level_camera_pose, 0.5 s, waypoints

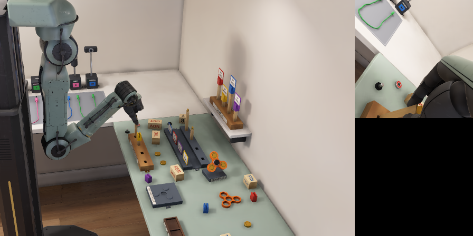R -119 1046 1778, 30 94 13, -14 -9 99, 2, tips 20 41 148, 22 70 150, 8 54 76, -13 52 67. Base. Camera 1945, 3 50 87, 100 -6 0
R470761694530594513486491599002t500500500i500500500m500500500r500500500 B500500500

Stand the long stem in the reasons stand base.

R470765694530594513485491598000t503520493i503481492
